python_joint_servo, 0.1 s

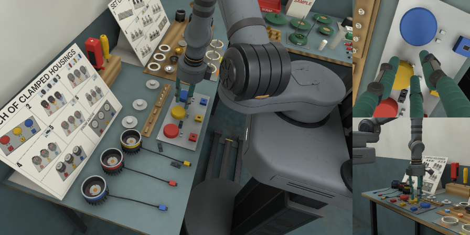R joints -27 87 56 125 134 2 11, 351 -178 849, 2 1 -100, -44 -90 -1, 38. Torso joints 870. Base. Camera 272 449 1521, 10 -62 -78, -96 -28 10
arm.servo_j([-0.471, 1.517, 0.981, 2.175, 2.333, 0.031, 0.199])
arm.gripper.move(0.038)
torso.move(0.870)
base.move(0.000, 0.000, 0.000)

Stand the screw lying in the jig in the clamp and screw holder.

arm.servo_j([-0.535, 1.565, 0.996, 2.131, 2.332, -0.005, 0.193])
arm.gripper.move(0.026)
